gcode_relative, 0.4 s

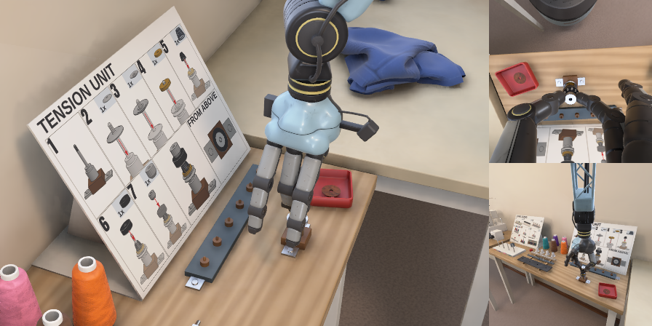R 613 -79 98, 1 0 -100, 26 96 0, 16, tips 0 -21 175, 30 95 177, 0 19 177, -30 94 176. Camera 532 808 778, 15 -80 -58, -98 -20 2

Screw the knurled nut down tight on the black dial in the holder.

G91 G1 X0.2 Y-0.7 Z-0.1 A0.0 B0.3 C18.9 S18.2
M100 (thumb) 0.0 -6.5 1.9
M100 (middle) 0.0 9.3 2.6
